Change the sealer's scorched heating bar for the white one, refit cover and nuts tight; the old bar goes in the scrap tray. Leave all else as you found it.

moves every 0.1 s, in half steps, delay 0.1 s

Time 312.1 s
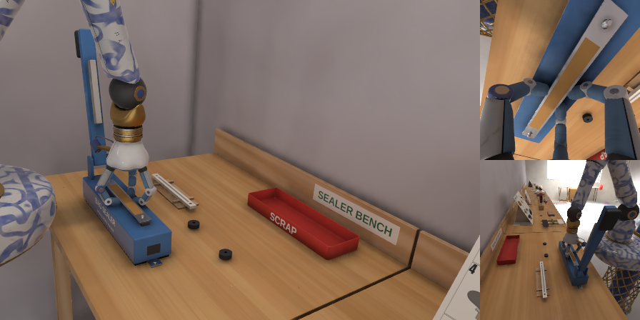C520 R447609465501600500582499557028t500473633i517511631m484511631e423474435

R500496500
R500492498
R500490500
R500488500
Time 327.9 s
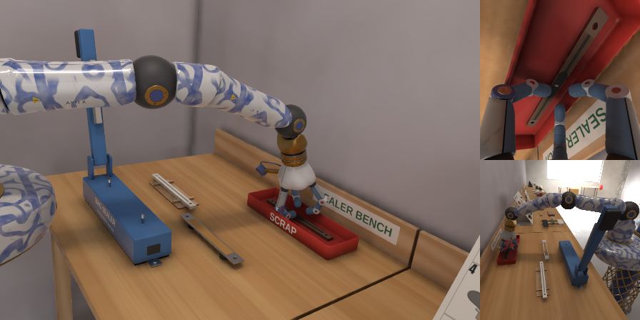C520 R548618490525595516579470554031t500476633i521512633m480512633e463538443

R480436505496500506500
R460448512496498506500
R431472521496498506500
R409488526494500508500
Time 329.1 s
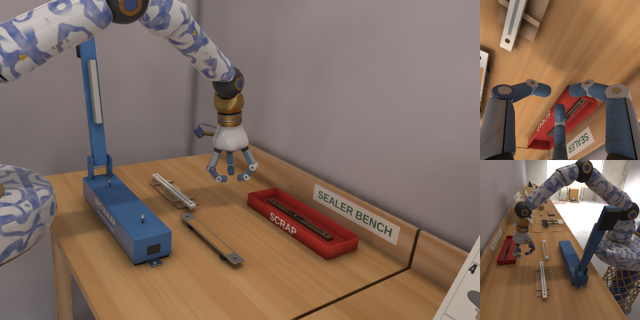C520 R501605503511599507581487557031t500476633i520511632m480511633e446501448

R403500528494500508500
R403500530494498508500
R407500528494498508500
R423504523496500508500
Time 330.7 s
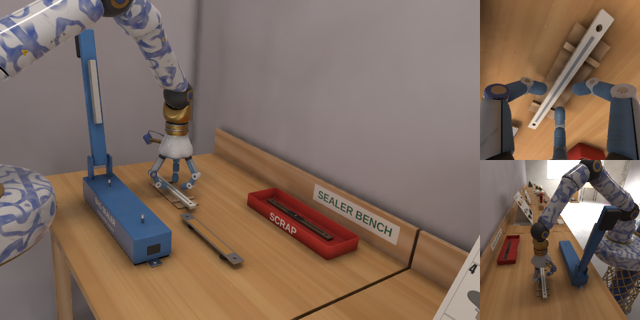C520 R466619513500600500582500557045t500469633i526515633m474515633e437500461

R500516500
R500506500
R500502500
hold
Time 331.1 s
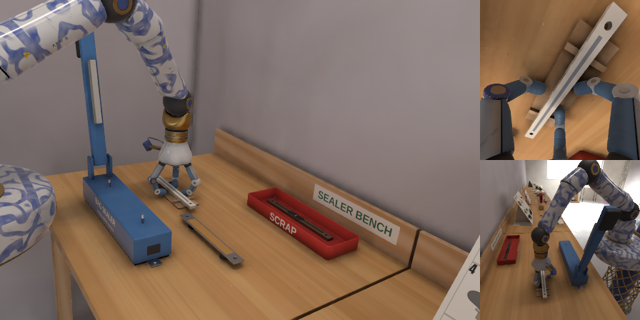C520 R466623513500600500582500557047t500468633i527516633m473515633e438502462

hold
Rt500505500i495497500m505497500
Rt500510500i490495500m510495500
Rt500510500i490494500m511494500
Rt500508500i493496500m507496500
Rt500502498i498499498m502499498
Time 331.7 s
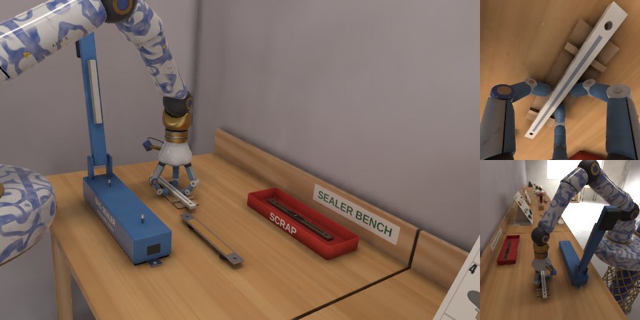C520 R466623513500600500582500557030t500477633i520512633m480511633e438503462

Rt500503497i496498496m504498496
Rt500504497i495497496m505497496
Ri496497498
Rt500504499i496497499
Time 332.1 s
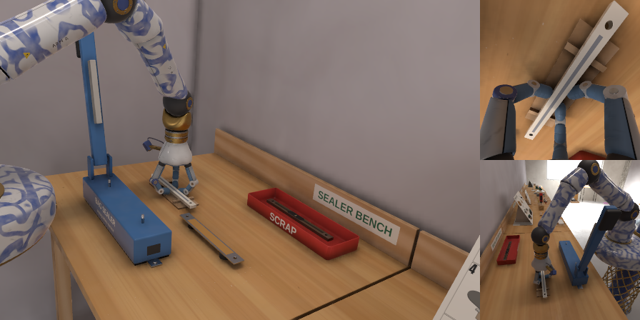C520 R466623513500600500582500557024t500479632i517510631m484510631e438503462

Rm503497499
Rt500505498m503497499
R500494500i497497498
R500486500
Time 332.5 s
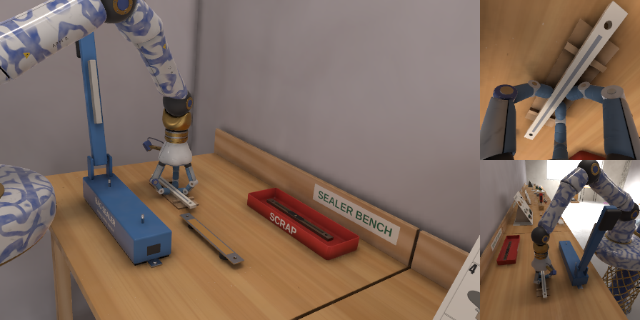C520 R466623513500600500582500557021t500479632i515510631m486510631e438503462

R500470500t500506498i496497498m504497498
R500452500
R498434496
R498418492
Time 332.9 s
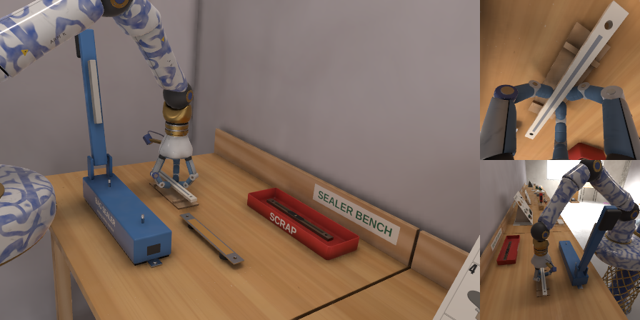C520 R466617513500600501582499557019t500480633i514510631m487510631e437499460

R493422480
R484442461
R476466439498500502500
R469484419e482458449
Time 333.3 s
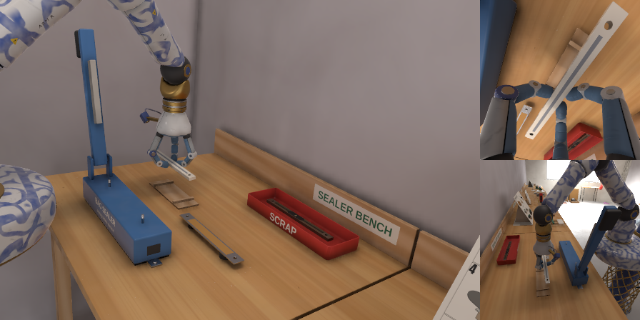C520 R464601508500600501582499557019t500480633i513510631m487510631e432488453

R464496409498500504500
R462498405496500504500
R462498407
R462500405498500504500
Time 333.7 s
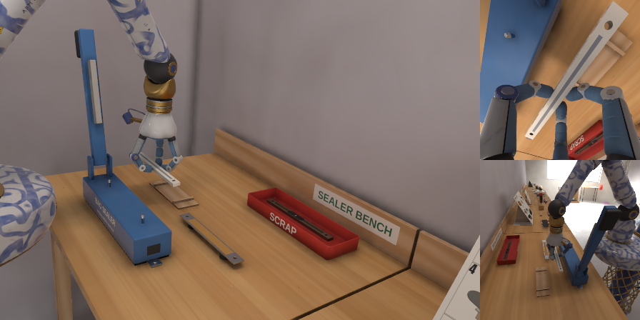C520 R457599490499600500582501557019t500480633i513510631m487510631e427479442

R464500407498500504500
R469500415
R474506437498500502500
R482516461
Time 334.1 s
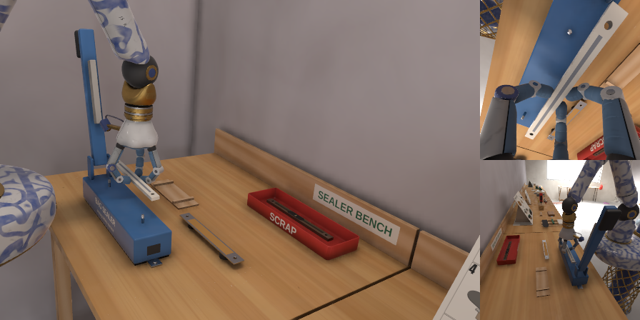C520 R450599472498600499582502557019t500480633i513510631m487510631e420472432

R493522480498500502500
R500520494
R500514498
hold
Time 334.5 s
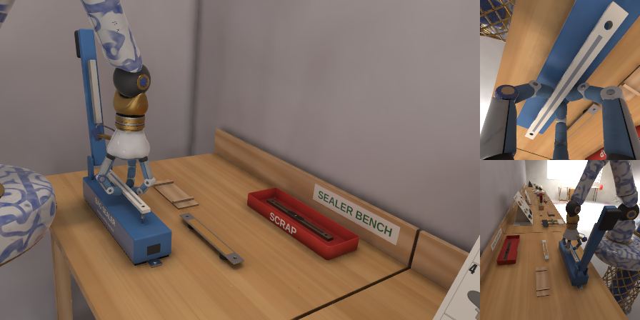C520 R447603464497600498582504557019t500480633i513510631m487510631e421472431

hold
hold
R500502502498500502500
R500504500496500504500
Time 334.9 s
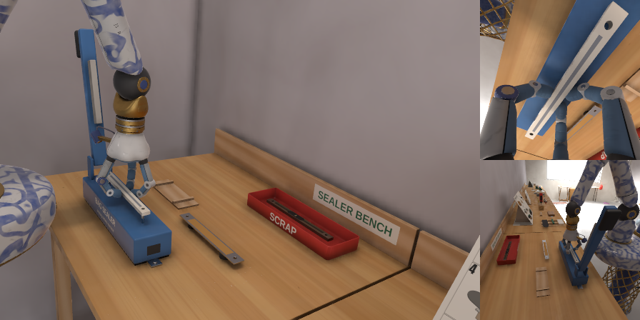C520 R447604464496600498582504557019t500480633i513510631m487510631e422473432

R500504500496500504500
R500502500
R500500500498502502500
R500500500
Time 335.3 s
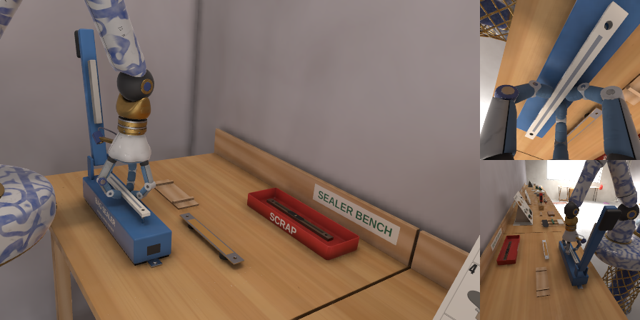C520 R446605464494600496582507557019t500480633i513510631m487510631e423474433

R500502500500500500500
hold
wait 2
R500500500
R500502500
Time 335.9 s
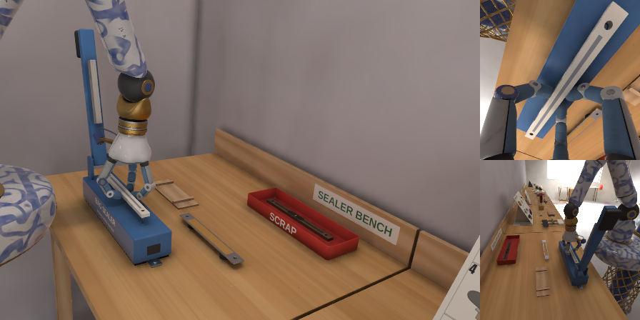C520 R446606464494600496582508557019t500480633i513510631m487510631e424474433

R500504500
R500506500
hold
hold
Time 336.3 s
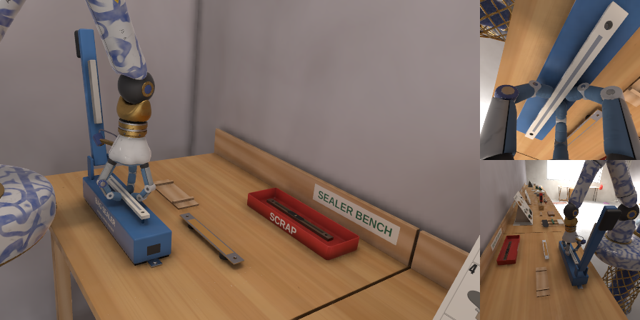C520 R446607464494600496582508557019t500480633i513510631m487510631e424475434

hold
R500504500
R500510500
hold
R502502500
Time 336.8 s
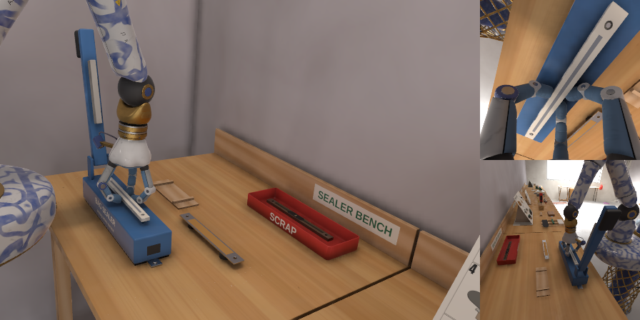C520 R447608464494600496582508557019t500480633i513510631m487510631e425475434

R500500500
R498502500
hold
R500500498
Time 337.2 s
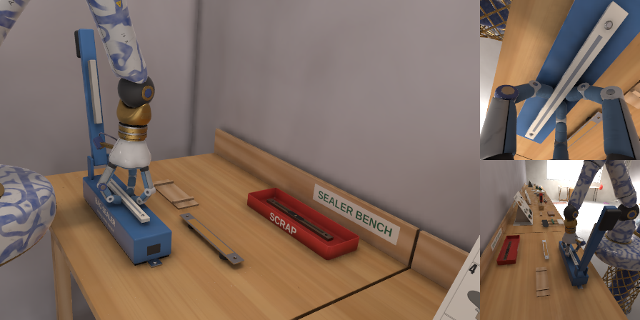C520 R446609464494600496582508557019t500480633i513510631m487510631e426476435

R500500498
R502502498
R500502500
hold
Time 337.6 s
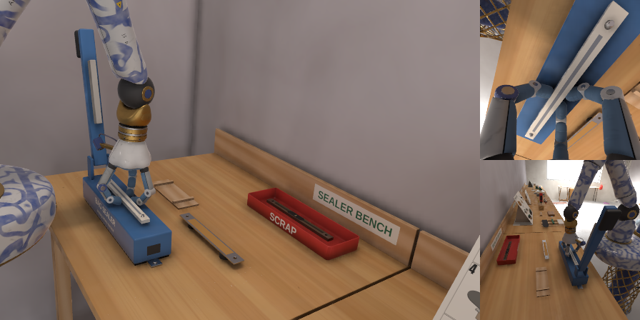C520 R447609464494600496582508557018t500480633i513510631m487510631e426476435

R500502500
R500504500
hold
hold
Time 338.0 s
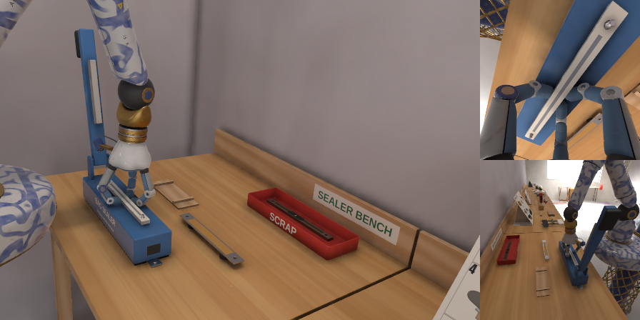C520 R447609464494600496582508557018t500480633i513510631m487510631e426476435

Rt500504498i499497499m502497499
Rt500501499i499499499m501499499
Rt500499500i501500500m499500500
Rt500499500i501501500m499501500
Rt500498500i502501500m498501500
Rt500498500i502501500m497501500
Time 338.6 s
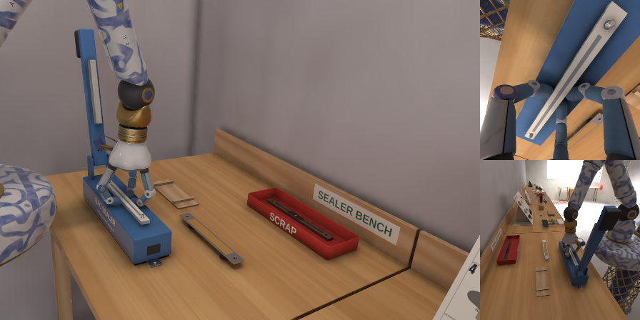C520 R447609464494600496582508557021t500479633i514511631m486511631e426476435

Rt500494500i506503500m493503500
Rt500489500i512505501m486506501
Rt500492500m489505501
Ri509503502m491503502
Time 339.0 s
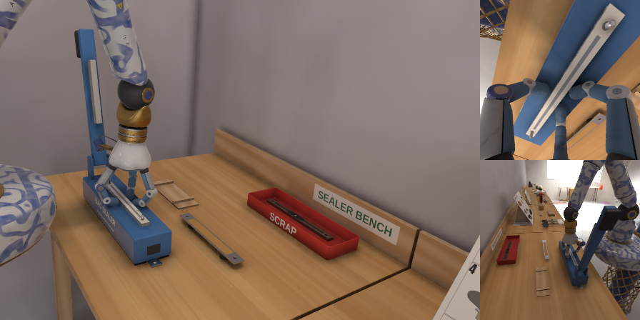C520 R446609464494600496582508557033t500473633i519513631m481513631e426476435

R500498500t500499499i507502502m494502502
R500480500m495501502
R502462500i505501502m496501502
R518456497502500498500i500500501m500500501
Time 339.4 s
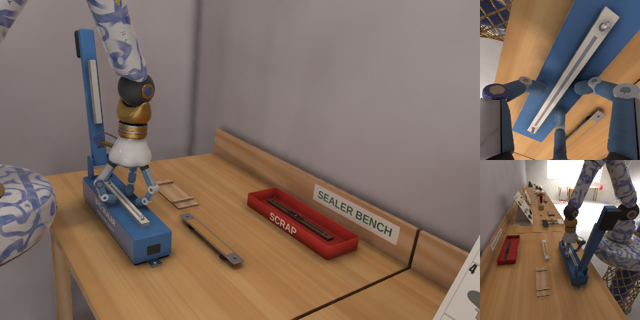C520 R447606464494600496582508557049t500468632i529516633m471516633e425475434

R540462492i498500500m502499500
R566482489502498498500
R586504487502500496500
R595514484502500496500
